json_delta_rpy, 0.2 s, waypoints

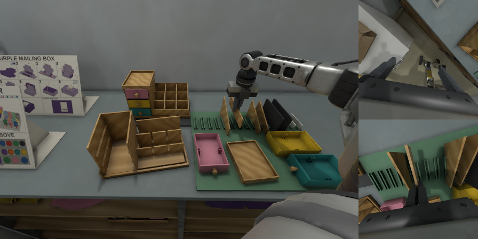R 445 -521 949, 0 0 -100, -50 -87 0, 4. L 402 339 1158, 0 0 -100, 0 -100 0, 110. Base. Head -30 41. Camera 114 -42 1342, 65 -37 -66, -49 -87 0

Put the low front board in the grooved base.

{"right": {"position": {"x": -24.2, "y": 16.1, "z": 26.0}, "rotation": {"roll": 0.0, "pitch": 0.0, "yaw": 3.0}, "grip": 0.00}, "left": {"position": {"x": -0.6, "y": 0.2, "z": 0.2}}}
